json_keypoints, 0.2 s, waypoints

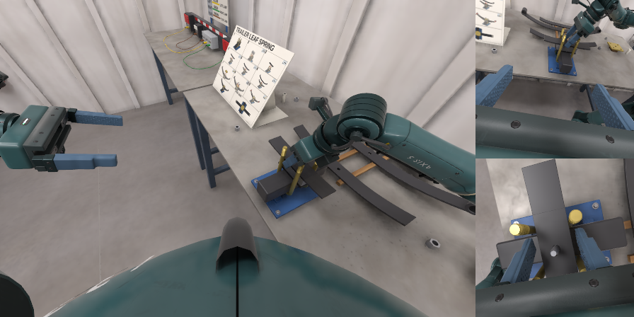R 433 -160 117, 38 19 -91, 46 -89 0, 56. L 362 231 258, 30 -89 -34, -94 -33 4, 110. Base. Head 0 48. Camera 108 0 483, 67 0 -74, 0 -100 0
{"right": {"points": [387.6, -183.2, 226.1, 415.3, -126.2, 117.3, 450.0, -193.7, 117.3]}, "left": {"points": [325.4, 337.6, 297.8, 300.4, 208.9, 260.1, 422.9, 252.2, 255.0]}, "base": [0.0, 0.0, 0.000], "head": [-0.001, 0.839]}

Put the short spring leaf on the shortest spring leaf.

{"right": {"points": [387.6, -183.2, 233.1, 415.3, -126.2, 124.4, 450.0, -193.7, 124.3]}, "left": {"points": [325.5, 337.6, 297.9, 300.4, 208.9, 260.2, 422.9, 252.2, 255.2]}, "head": [-0.002, 0.836]}
